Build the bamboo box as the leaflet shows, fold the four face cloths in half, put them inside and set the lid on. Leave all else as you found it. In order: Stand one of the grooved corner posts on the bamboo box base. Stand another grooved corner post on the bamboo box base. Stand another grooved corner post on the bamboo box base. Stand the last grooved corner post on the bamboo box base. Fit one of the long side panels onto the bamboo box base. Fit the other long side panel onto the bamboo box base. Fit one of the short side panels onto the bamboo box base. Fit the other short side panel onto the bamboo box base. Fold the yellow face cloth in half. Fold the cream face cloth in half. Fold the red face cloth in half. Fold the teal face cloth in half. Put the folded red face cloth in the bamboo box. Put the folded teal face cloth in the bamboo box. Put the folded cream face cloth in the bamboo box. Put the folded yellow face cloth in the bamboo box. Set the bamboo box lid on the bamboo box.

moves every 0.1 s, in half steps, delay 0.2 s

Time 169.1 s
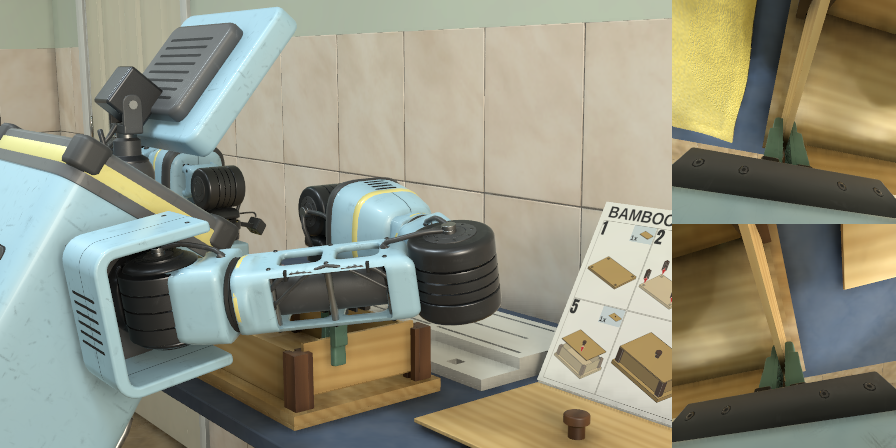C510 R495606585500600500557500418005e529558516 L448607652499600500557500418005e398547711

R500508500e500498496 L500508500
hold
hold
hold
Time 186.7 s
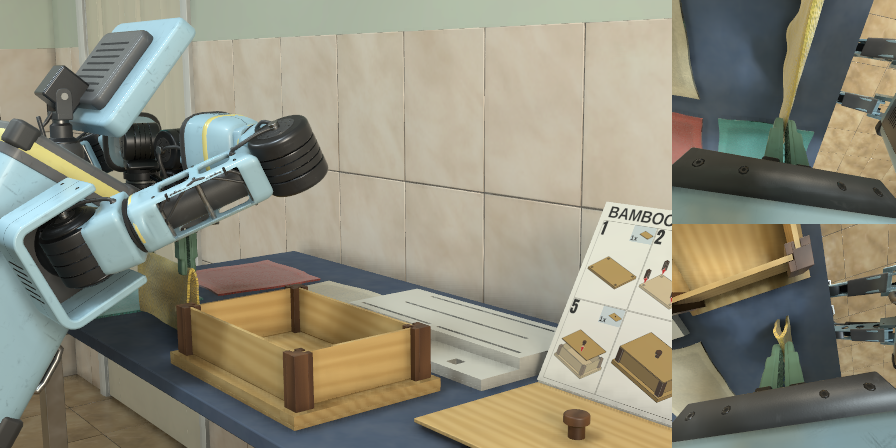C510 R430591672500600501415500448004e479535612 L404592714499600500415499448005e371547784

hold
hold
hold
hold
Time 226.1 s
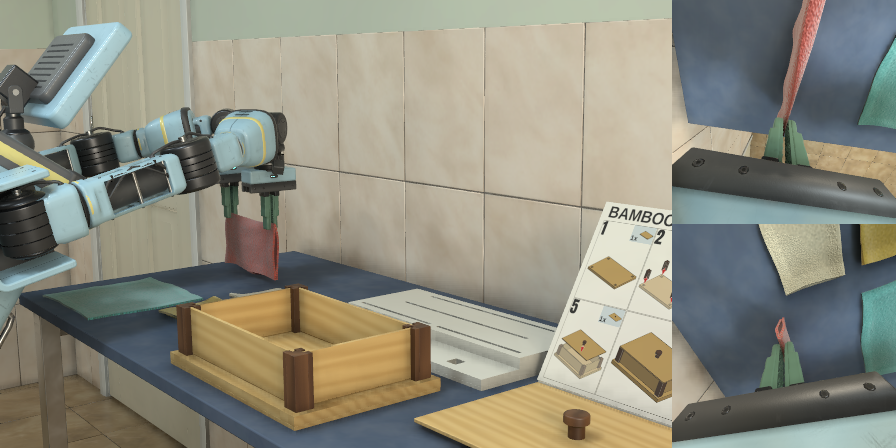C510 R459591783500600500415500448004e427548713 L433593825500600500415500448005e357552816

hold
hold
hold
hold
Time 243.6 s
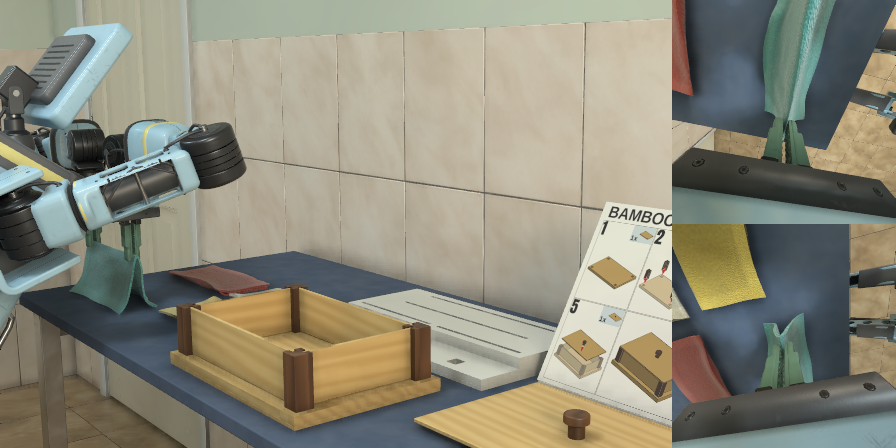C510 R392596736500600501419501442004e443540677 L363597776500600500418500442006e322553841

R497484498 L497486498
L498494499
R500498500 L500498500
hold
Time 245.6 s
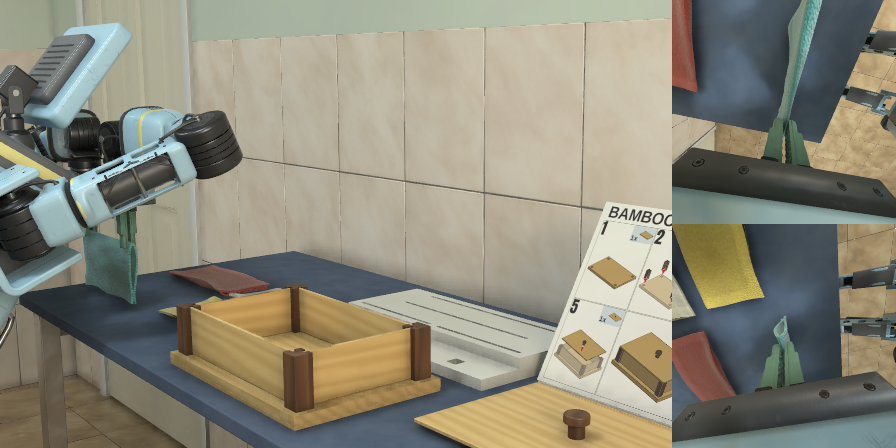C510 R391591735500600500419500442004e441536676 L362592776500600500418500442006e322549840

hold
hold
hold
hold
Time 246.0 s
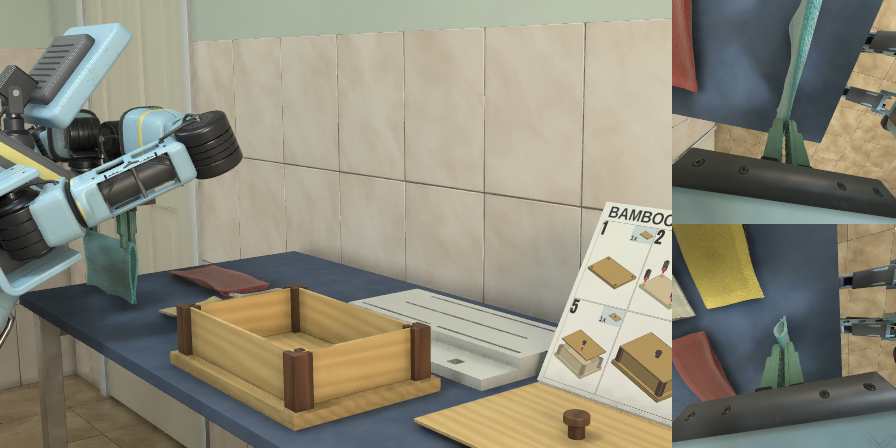C510 R391591735500600500419500442004e441536676 L362592776500600500418500442006e322549840

hold
hold
hold
hold
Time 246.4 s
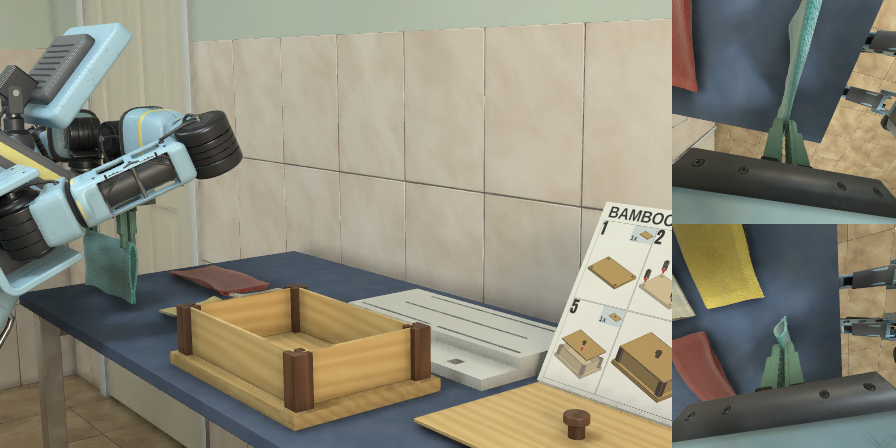C510 R391591735500600500419500442004e441536677 L362592776500600500418500442006e322549840

hold
R503502502 L503502502
R508506505 L507506507
R517514511 L516512512
R524520518 L523518516
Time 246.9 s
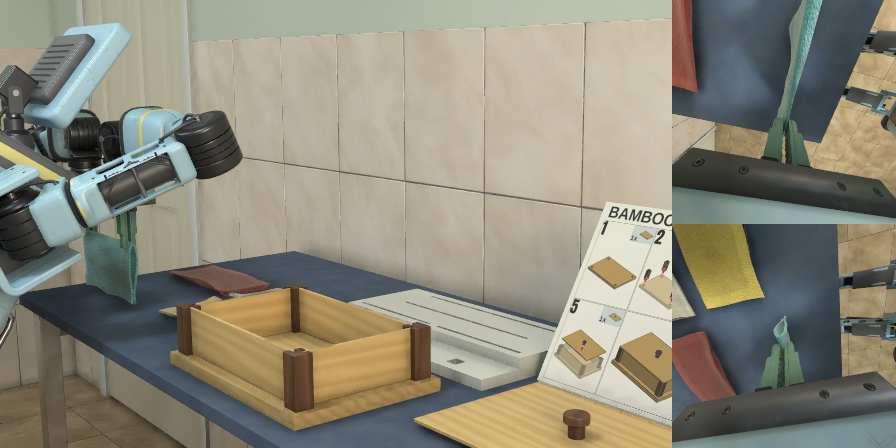C510 R391591735500600501419500442004e442536677 L362592776500600500418500442006e322549840

R531528522 L531528522
R536534525 L537534528
R540538527 L539538529
R539540529 L540540527
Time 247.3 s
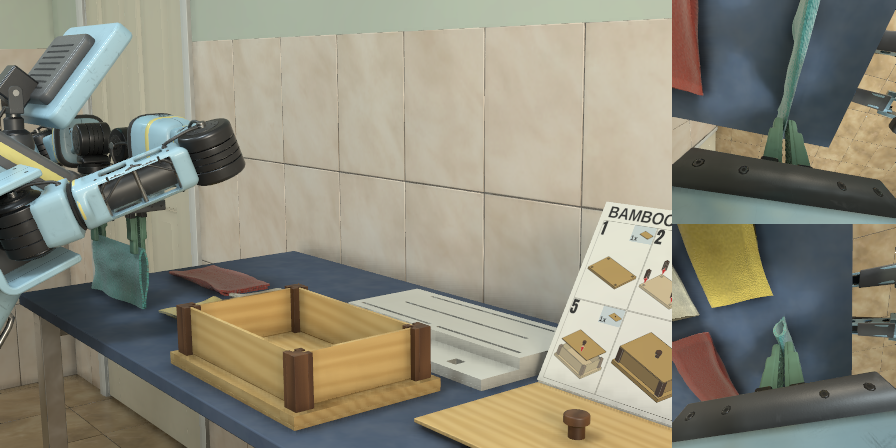C510 R396595739500600500419500442004e443540677 L367597779500600500418500442006e322553841

R535542527 L538540526
R536542525e502518508 L537540528
R536542525e502520508 L535542527e506520499
R536540525500500500500 L536542525e506512499
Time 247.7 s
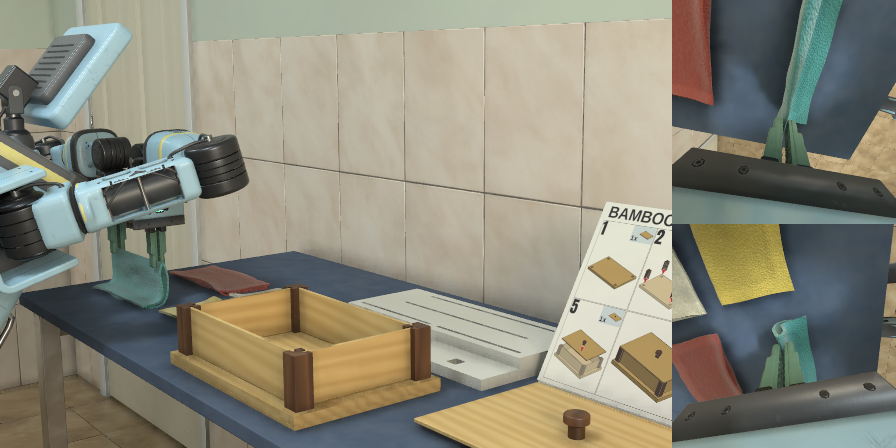C510 R405604745500600500419500442004e444546679 L376605785500600500418500442006e323559841

R536542525 L538540526e508518498
R535542524 L536540525e508520498
R530536521 L528534522e506518499
R524526518 L523526516
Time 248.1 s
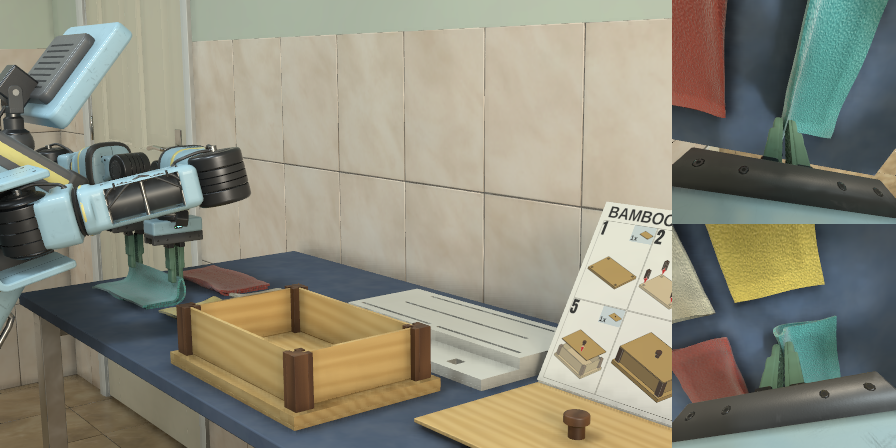C510 R413613750500600500419500442004e445551681 L384615791500600500418500442006e325563841

R516518512 L516518512
R510510506 L510510506
L503504502
R502502501 L502502501
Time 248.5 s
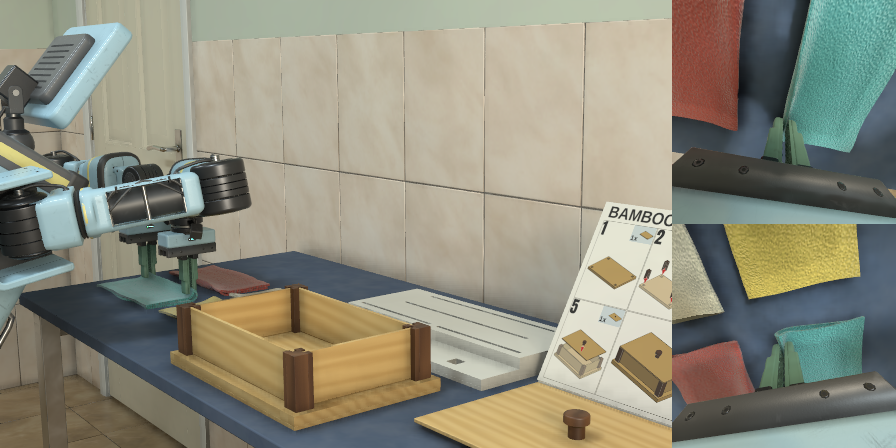C510 R418620754500600500419500442004e445555683 L389621795500600500418500442006e327566841

hold
hold
R500500500500500500523 L500500500500500500522
hold
hold
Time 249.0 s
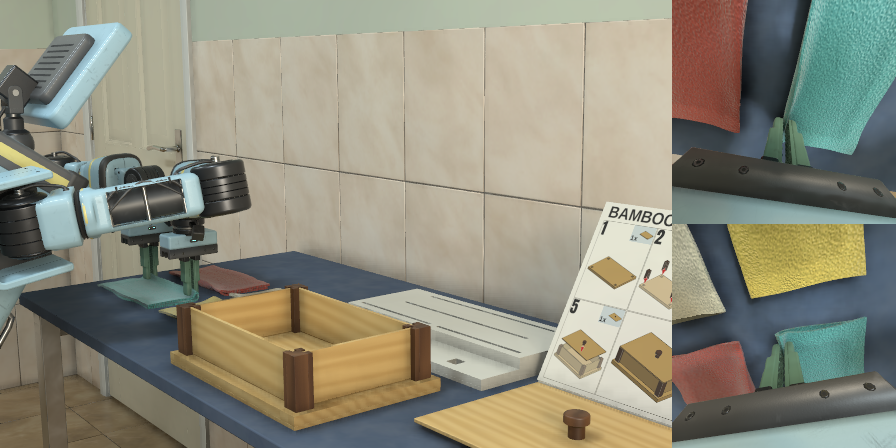C510 R419620754500600500419500442004e445555683 L390622795500600500418500442006e327567840

hold
hold
hold
R502490501501500498500 L502488501501500498500
R507476504502500497507 L507476504502500497506
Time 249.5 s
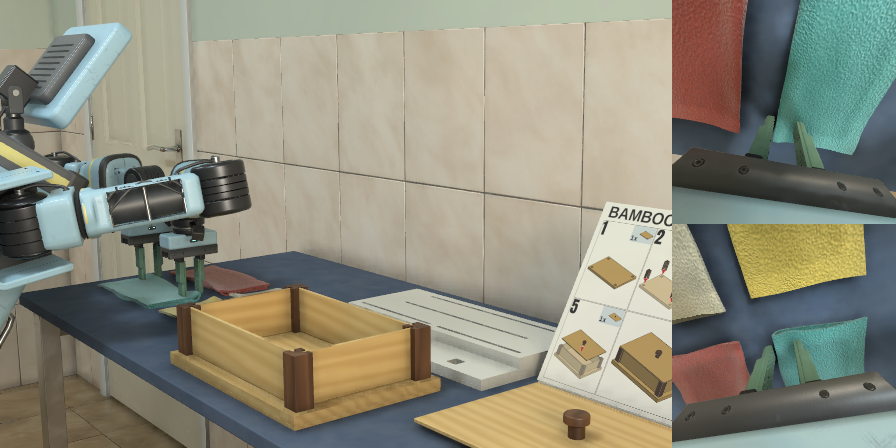C510 R419620754500600500419500442027e445555683 L390622795500600500418500442028e327567840

R516460512503500495500 L518460513503500495500
R530454521504500493510 L531454522504500493510
R547472531504500493500 L549472531504500493500
R555498536504500493500 L561498535504500493500
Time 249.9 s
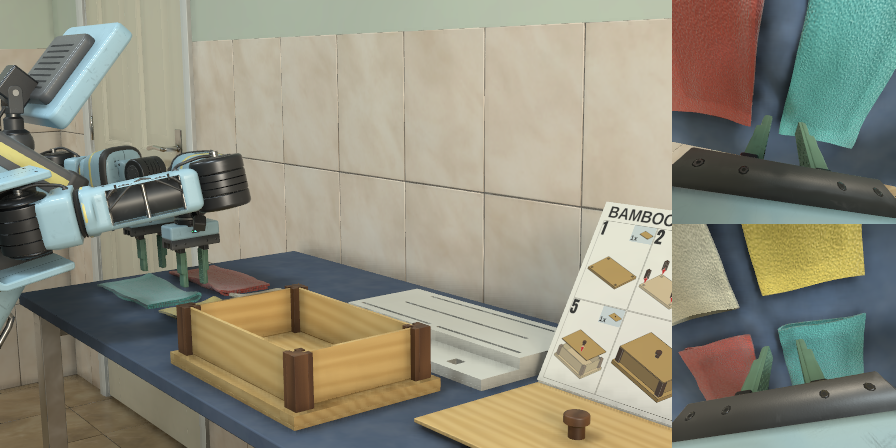C510 R421614756503600502419503442038e445553683 L392615797503600502418503442039e327564840

R548510530503500495500 L549510531503500495500e517498492
R531508519 L531508519504500498500
L512502507
R503500502501500498500 L503500502501500498500
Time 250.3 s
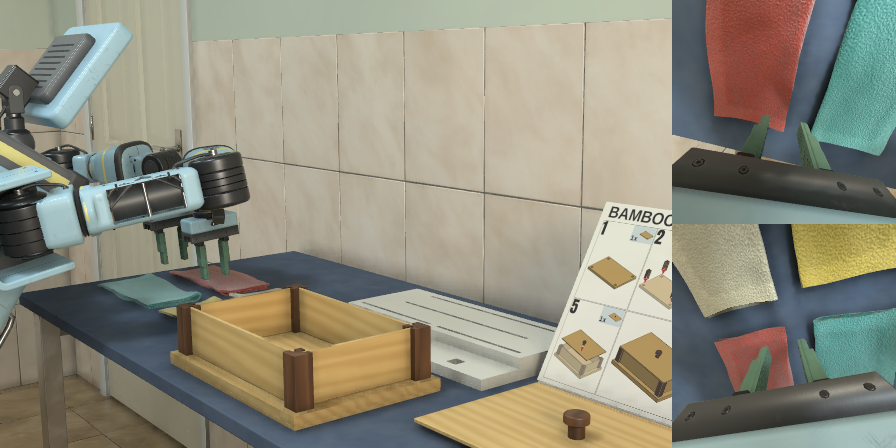C510 R432613763507600505419508442038e444552685 L403614804507600505419508442039e331563838

hold
hold
R499524502500502500496 L501526503500502500495
R499544502502504501500 L502548504
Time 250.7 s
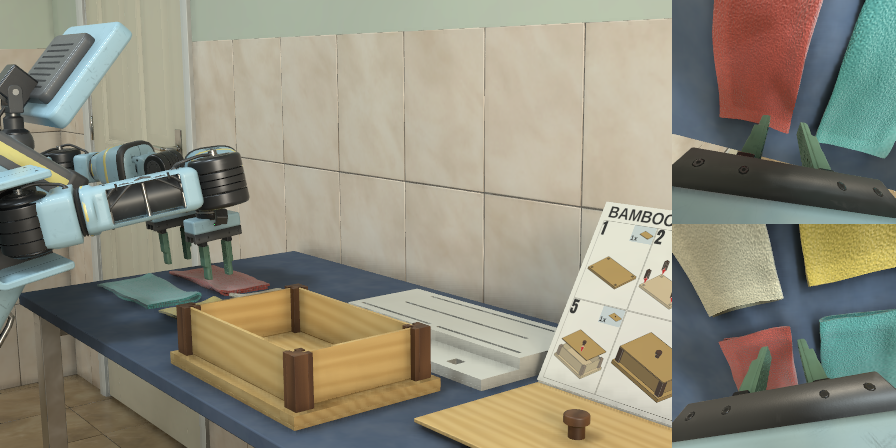C510 R432613763507600505419509442038e444553686 L404614804508600505419509443039e332563838

R502542501 L502544504
R503526499 L502524501
R498514499 L498514499
R498510499 L498510499
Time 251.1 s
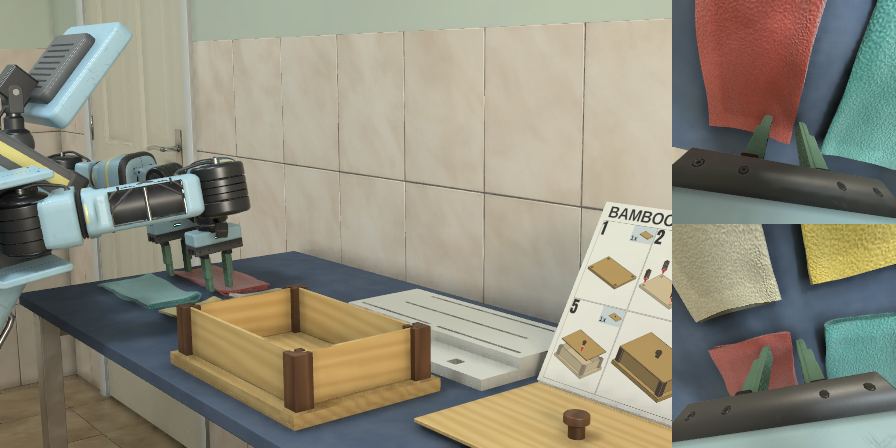C510 R433620764507600505418509444034e444556686 L405622805507600505418509443034e332566838

R500506500
hold
hold
hold
R500502500498500499495 L500502500499500502495
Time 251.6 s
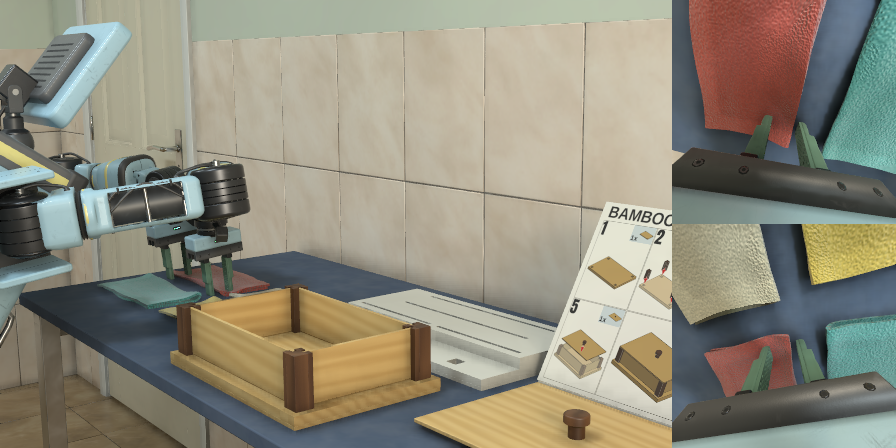C510 R433622764507600506418509444034e445558686 L404623805508600506418510443034e332568838

R502502501 L502502501
R502502501499500502495 L503502502500502500492
R503502502 L503502502
R503502502500500500494 L503502502499500502495
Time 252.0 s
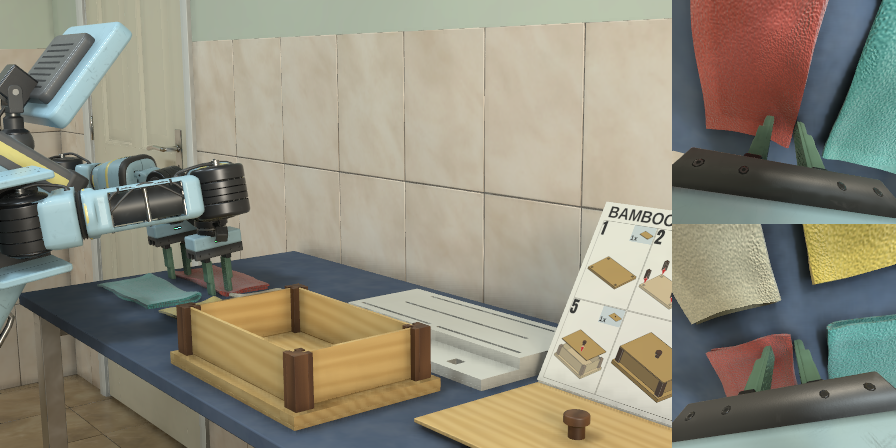C510 R433622764508600505418509444025e444557686 L405623805508600505418509443024e332567838

R504502505
R503502502500500500495 L503502502500500500494
R505502503 L505502503
R505502503499500502493 L507502504500500500493
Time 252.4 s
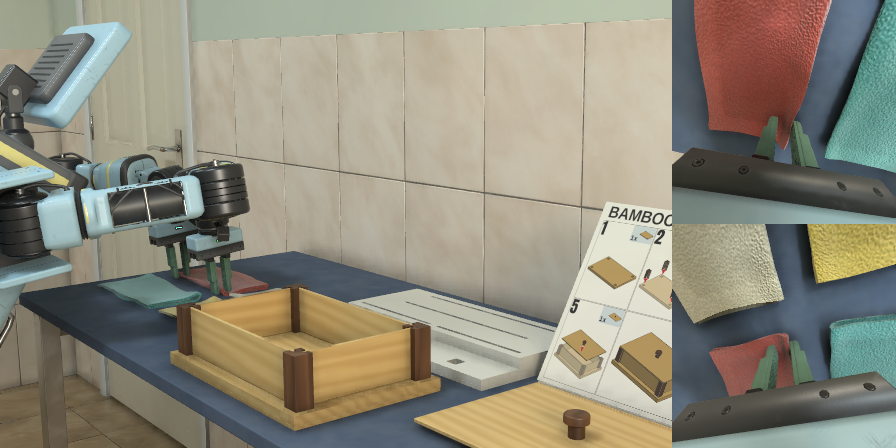C510 R434622764508600505418510444015e444558687 L405623805507600505418509444014e332567838

R508502505499500502493 L509502508500500500493
R512502507 L511502509
R510502506
L505502503
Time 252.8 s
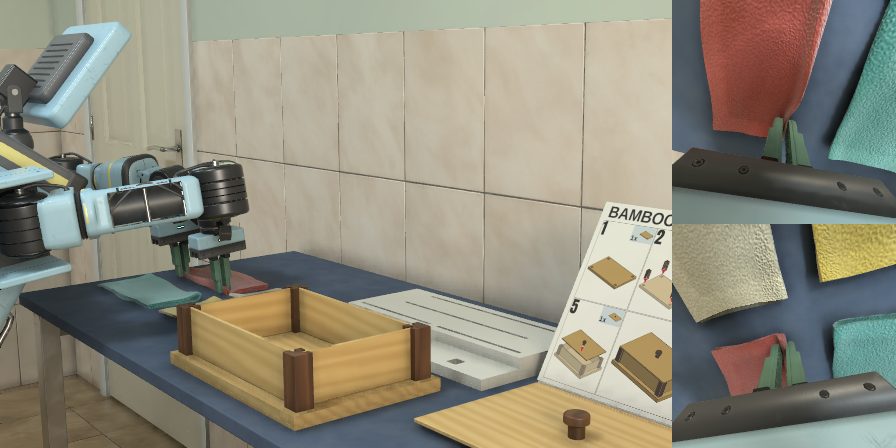C510 R434621765507600505418509444008e444558687 L407623806508600505418509444007e333568838

hold
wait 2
R505498503 L503498502
R505490503e498488503 L505490503
R508478505 L507476504
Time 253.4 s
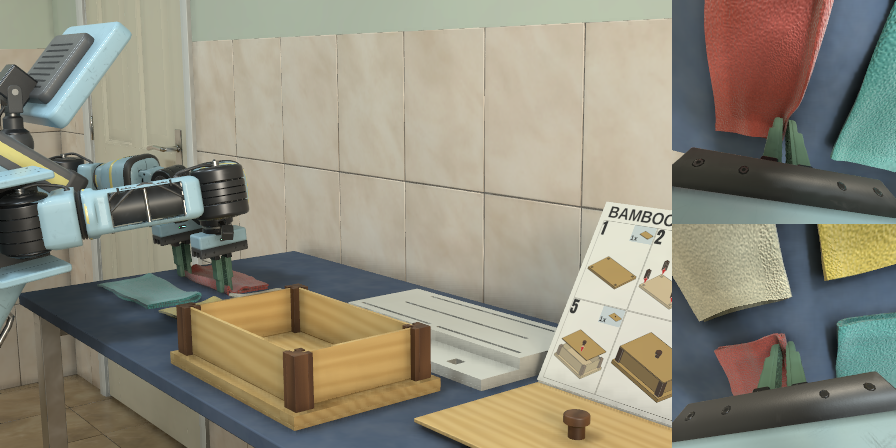C510 R435621766507600505418509444008e444558688 L407623807508600505418509444007e333568837

R510464506 L507464504499500502500e504476498
R510448506499500502500 L508448505499500502490
R510438506 L510438506
R513434506 L513434506499500502500
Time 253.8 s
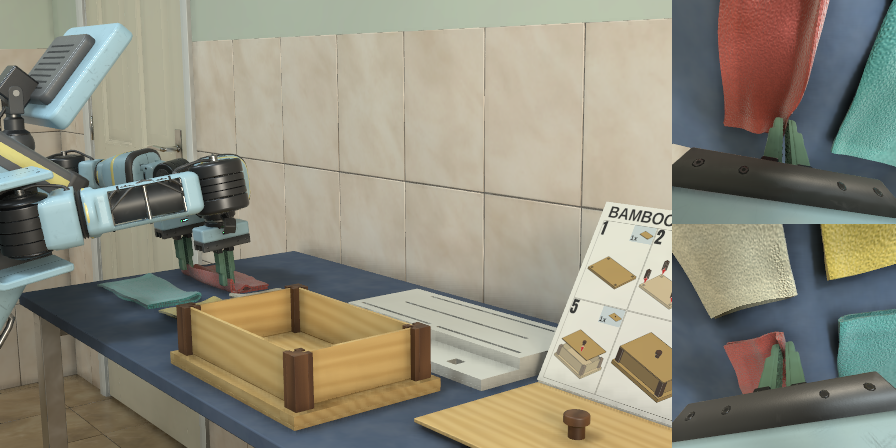C510 R437617767507600505418509444006e444555688 L409618807507600505418509444006e334565837

R514432504499500502500 L511432505
R513434498 L512434500499500502500
R511434493499500502500 L512434491
R514442478 L513442475499500502500
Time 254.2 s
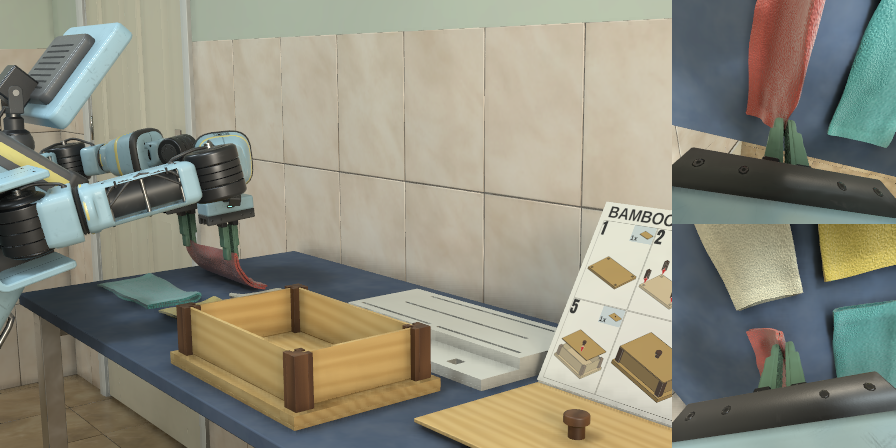C510 R439602768506600504418507444006e442549689 L411604809506600504418507444004e336558835

R516448463499500502500 L513448463
R514460450 L514460450499500502500e529468473
R514468443497500501500 L513468442
R515472438e508484441 L512472439499498502500
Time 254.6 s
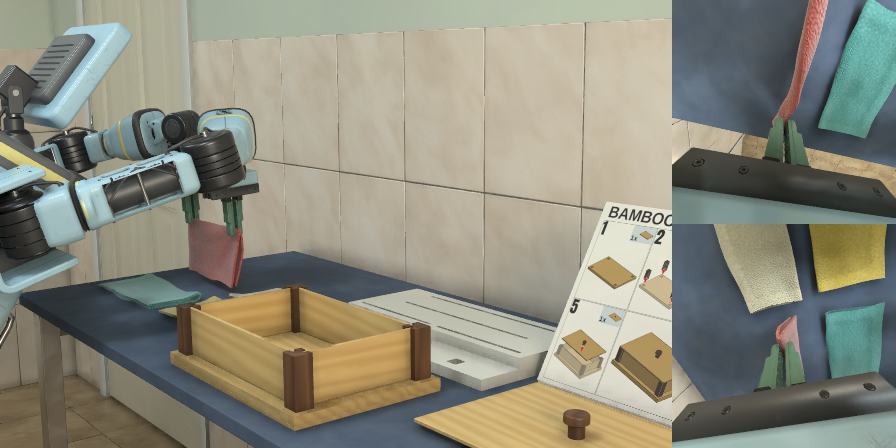C510 R442589763505600504418506443006e442543685 L414591804505600503418506443004e341552831

R513474437499500502500e507486443 L512476439
R512474439498500503500e505490442 L513476437499500502500
R512476439 L511474436498500503500
R513474437 L512474439
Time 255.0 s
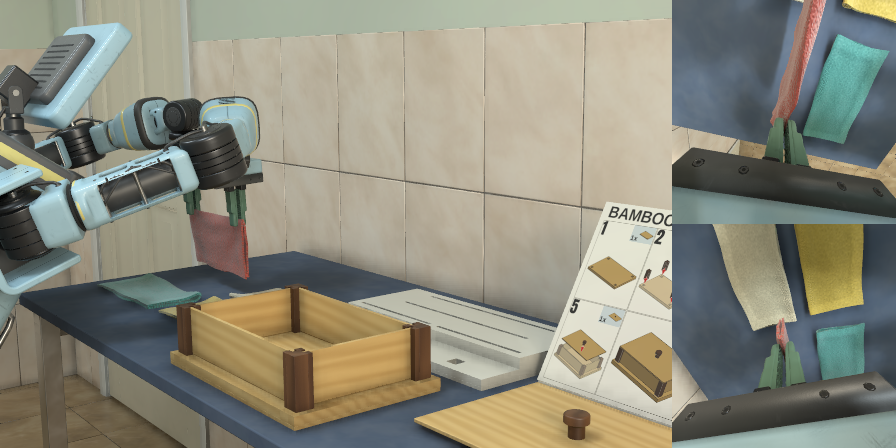C510 R445583750504600503418505443006e444540672 L417584791504600503418505443004e348547825

R513474437499500502500 L512474439
R513474437498500503500 L513474437499500502500e524472458
R512474439 L511474436e518460455
R512474439 L512474439499500502500e520466453
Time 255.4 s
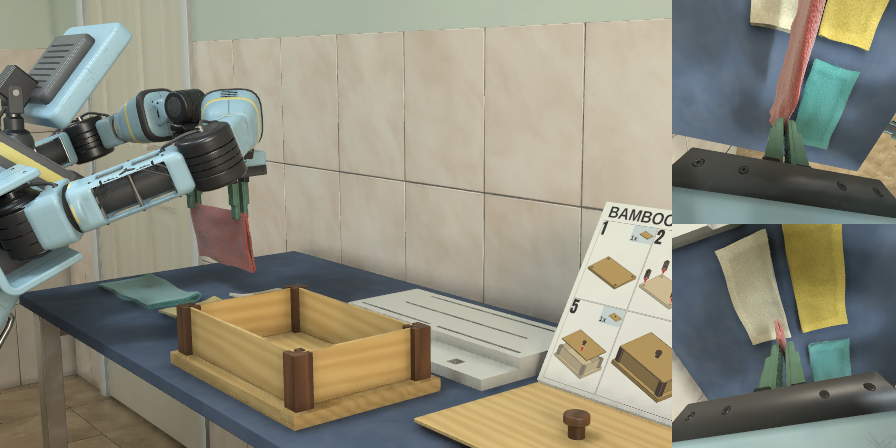C510 R448577736503600502418503443006e445539660 L419579777503600502418503443004e355543816

R513474437497500501500 L512474439e522476453
R513474437 L513476437497500501500e523482451
R512476439498500503500 L512476439
R510480450 L510480450499500502500
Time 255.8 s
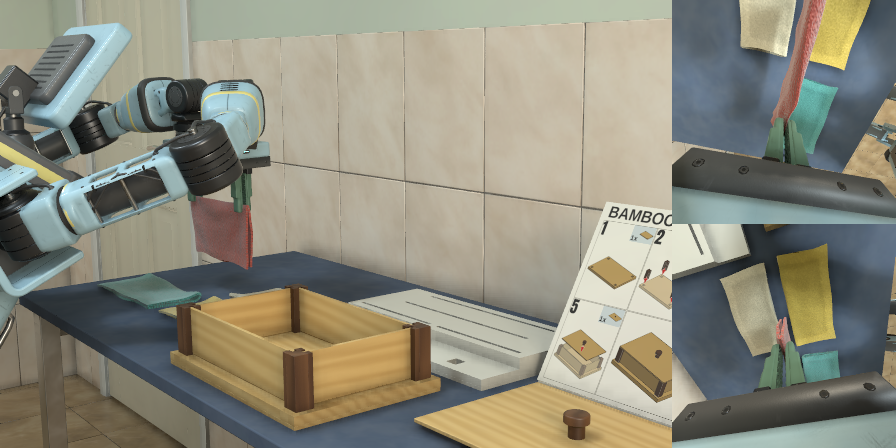C510 R450571723502600501418502443006e444539649 L422573764501600501418502443004e359536806

R508482460 L506482459
R504488474 L505488473499500502500
R502492485 L502494485
R501496494497498501500 L501498494
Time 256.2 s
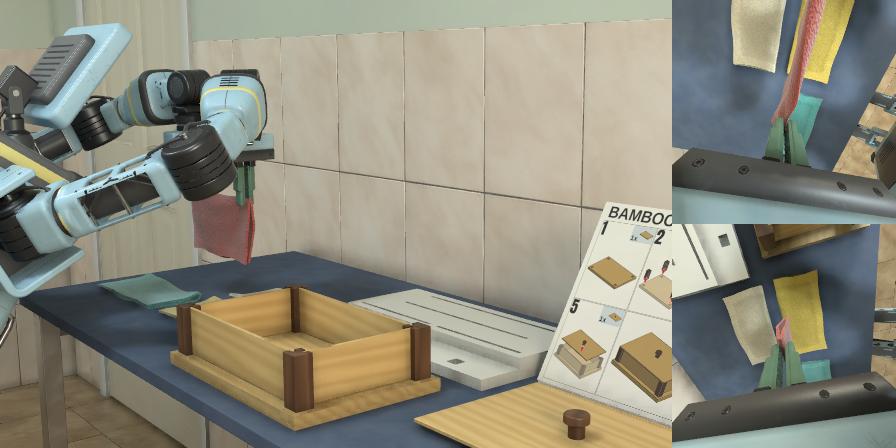C510 R453567711500600501418501443006e442540640 L424568752500600500418501443004e363534796

R501500498
hold
hold
hold
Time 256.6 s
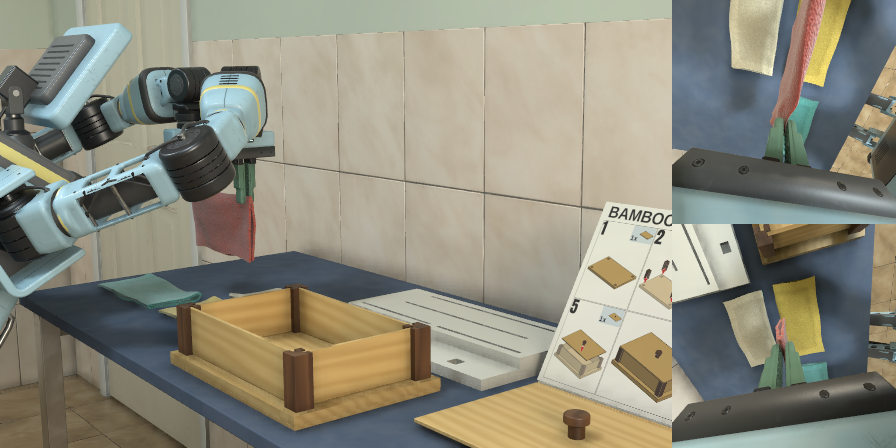C510 R453566709500600500418500442006e442540639 L424567750500600500418500443004e364533794

hold
hold
hold
hold
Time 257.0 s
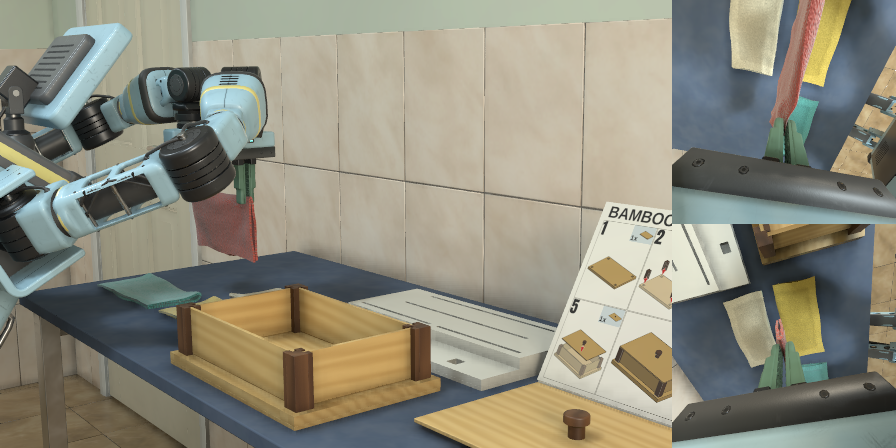C510 R453566709500600500418500442006e442540639 L424567750500600500418500443004e364533794

hold
hold
hold
hold
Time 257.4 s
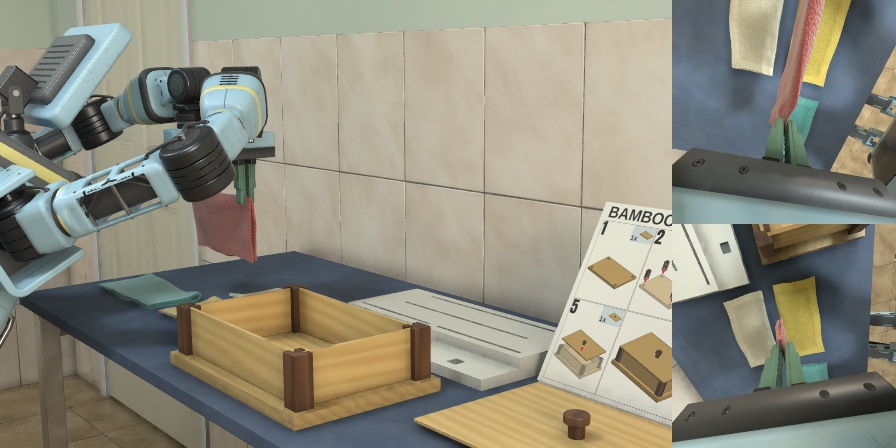C510 R453566709500600500418500442006e442540639 L424567750500600500418500443004e364533794

hold
hold
hold
hold
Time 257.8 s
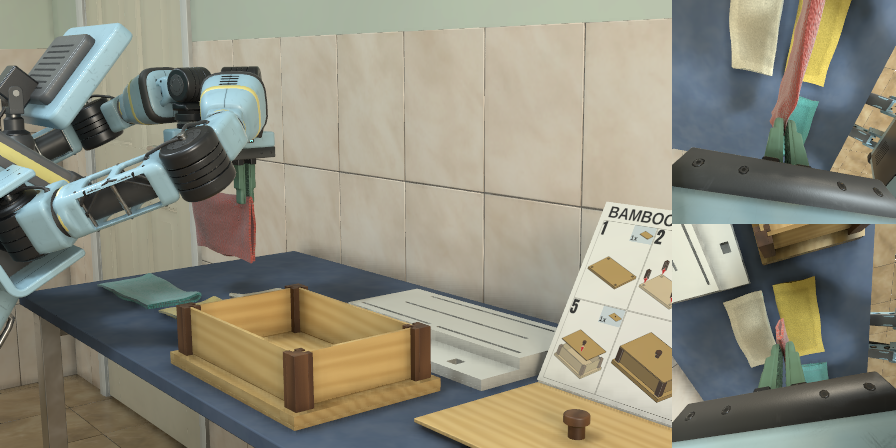C510 R453566709500600500418500442006e442540639 L424567750500600500418500443004e364533794

hold
hold
B500498500
B500494500
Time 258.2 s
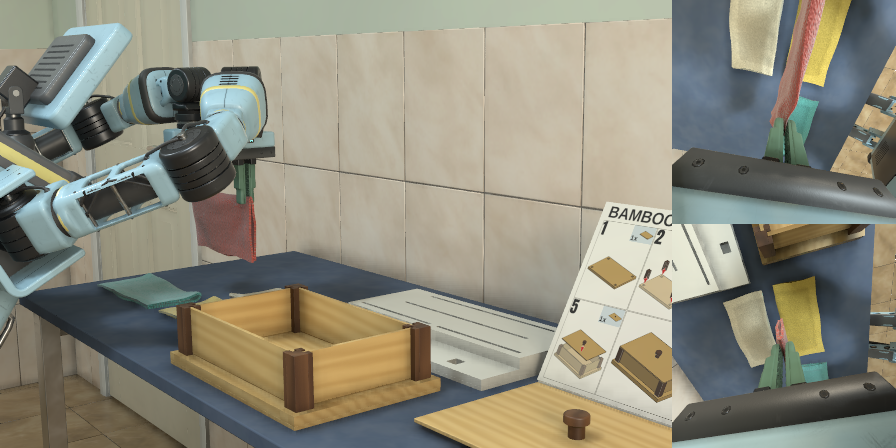C510 R453566709500600500418500442006e442540639 L424567750500600500418500443004e364533794

B499491500
B499488500
B499485500
B499482501
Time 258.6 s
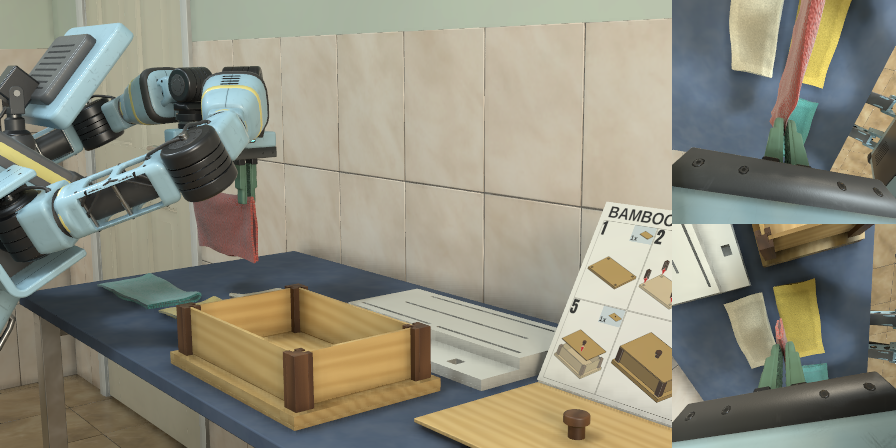C510 R454566707500600500418500442006e443540637 L426567748500600500418500443004e365533792

B499480501
B499478500
B498475500
B498472500
